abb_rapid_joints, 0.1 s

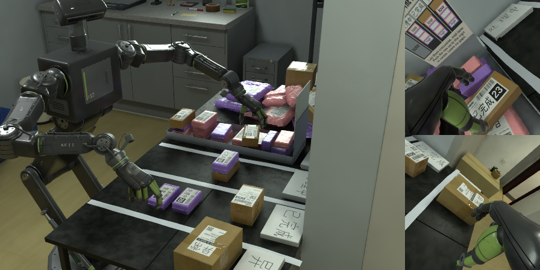R joints 68 65 -73 99 58 -53 36, 559 -326 186, 8 1 -100, 99 9 8, 84, tips 15 -3 125, 23 96 125, 6 96 125, -10 40 66, -21 39 59. L joints 55 73 -69 85 65 -37 23, 539 479 116, 8 1 -100, -100 -6 -8, 84, tips 15 3 124, 23 -96 125, 6 -96 125, -10 -40 66, -22 -39 60. Torso joints 414. Base. Camera 1407 -1339 1073, -47 76 -45, 85 52 -2
T_ROB_R: MoveAbsJ [68.4,64.6,-72.9,99.4,57.6,-53.2,36.3], vmax, fine, tool0;
T_ROB_R: g_MoveTo 83.7;
T_ROB_R: Set_thumb [15.3,-2.6,124.8];
T_ROB_R: Set_index [23.4,96.1,125.1];
T_ROB_R: Set_middle [6.3,96.0,125.1];
T_ROB_R: Set_ring [-9.8,40.3,66.0];
T_ROB_R: Set_little [-21.5,38.7,59.2];
T_ROB_L: MoveAbsJ [54.7,73.1,-68.7,84.6,64.9,-36.9,23.4], vmax, fine, tool0;
T_ROB_L: g_MoveTo 83.6;
T_ROB_L: Set_thumb [15.0,2.7,124.0];
T_ROB_L: Set_index [23.5,-96.0,125.3];
T_ROB_L: Set_middle [5.9,-95.8,125.1];
T_ROB_L: Set_ring [-9.7,-40.3,65.7];
T_ROB_L: Set_little [-21.7,-39.1,59.9];
Set_torso [414.0];
Set_base [0.0,0.0,0.0];

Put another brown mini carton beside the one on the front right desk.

T_ROB_R: MoveAbsJ [68.4,64.6,-72.9,99.4,57.7,-53.2,36.2], vmax, fine, tool0;
T_ROB_R: g_MoveTo 83.8;
T_ROB_R: Set_thumb [15.5,-2.6,124.8];
T_ROB_R: Set_index [23.2,96.8,125.8];
T_ROB_R: Set_middle [6.3,95.8,125.1];
T_ROB_R: Set_ring [-9.9,40.2,66.1];
T_ROB_R: Set_little [-20.9,38.8,59.4];
T_ROB_L: MoveAbsJ [54.6,72.7,-68.6,85.0,62.6,-37.7,26.7], vmax, fine, tool0;
T_ROB_L: g_MoveTo 83.1;
T_ROB_L: Set_thumb [15.0,3.6,124.3];
T_ROB_L: Set_index [23.5,-95.8,125.4];
T_ROB_L: Set_middle [5.9,-96.0,125.1];
T_ROB_L: Set_ring [-9.8,-40.5,64.9];
T_ROB_L: Set_little [-20.8,-38.4,59.3];
